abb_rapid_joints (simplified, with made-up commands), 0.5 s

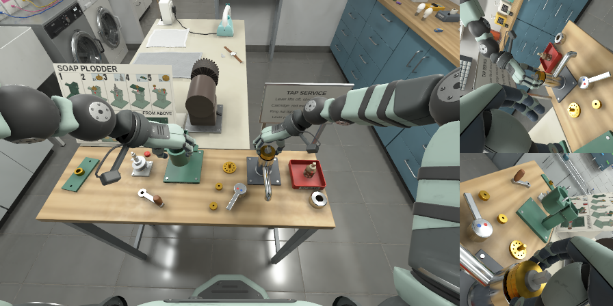R joints 126 17 11 91 -22 -33 -77, 524 -124 123, 0 1 -100, 15 99 1, 42, tips 12 12 104, 20 66 105, 5 67 105, -9 34 54. L joints 169 27 12 132 -4 -15 -79, 415 129 260, 28 7 -96, -24 97 0, 40, tips 13 -13 105, 20 -65 105, 5 -66 105, -8 -33 55. Torso joints 820. Base. Head 0 53. Camera 130 0 644, 60 0 -80, 0 -100 0
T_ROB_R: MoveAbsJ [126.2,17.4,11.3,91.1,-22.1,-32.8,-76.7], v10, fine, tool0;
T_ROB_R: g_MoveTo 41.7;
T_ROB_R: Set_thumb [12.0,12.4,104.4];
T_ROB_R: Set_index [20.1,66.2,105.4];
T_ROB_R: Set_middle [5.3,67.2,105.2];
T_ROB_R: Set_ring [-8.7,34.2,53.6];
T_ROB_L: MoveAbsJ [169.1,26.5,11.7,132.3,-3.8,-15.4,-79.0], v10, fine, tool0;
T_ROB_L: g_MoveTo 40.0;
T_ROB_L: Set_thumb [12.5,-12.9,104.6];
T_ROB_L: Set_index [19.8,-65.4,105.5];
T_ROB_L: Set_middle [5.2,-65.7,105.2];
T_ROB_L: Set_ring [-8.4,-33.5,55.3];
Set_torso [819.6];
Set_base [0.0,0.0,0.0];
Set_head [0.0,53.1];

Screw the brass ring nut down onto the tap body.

T_ROB_R: MoveAbsJ [135.6,11.1,18.0,113.4,7.5,11.3,-21.5], v200, fine, tool0;
T_ROB_R: g_MoveTo 26.7;
T_ROB_R: Set_thumb [14.2,33.1,100.5];
T_ROB_R: Set_index [19.0,55.5,103.6];
T_ROB_R: Set_middle [5.3,54.7,102.5];
T_ROB_R: Set_ring [-8.7,34.2,51.0];
T_ROB_L: MoveAbsJ [169.0,26.6,11.6,132.1,-3.9,-15.4,-79.1], v10, fine, tool0;
T_ROB_L: g_MoveTo 40.6;
T_ROB_L: Set_thumb [12.5,-12.2,104.5];
T_ROB_L: Set_middle [5.1,-66.0,105.1];
T_ROB_L: Set_ring [-8.4,-33.5,55.1];
Set_base [0.1,0.0,0.0];
